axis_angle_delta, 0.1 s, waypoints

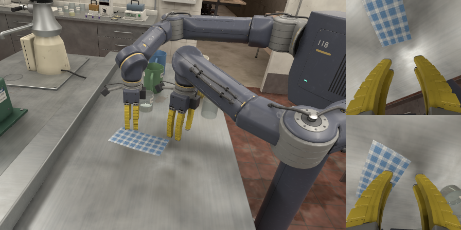R 603 -375 32, 0 1 -100, -47 -89 0, 51. L 513 -198 78, 1 -1 -100, -87 -49 -1, 51. Camera 909 319 542, -49 -70 -53, -84 53 9

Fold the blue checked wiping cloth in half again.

right position: 0.2 3.2 0.4; rotation: 0.00 0.00 1.00 25.5; gripper: 5.0
left position: 0.4 7.8 3.6; rotation: 0.12 0.09 -0.99 6.6; gripper: 5.0
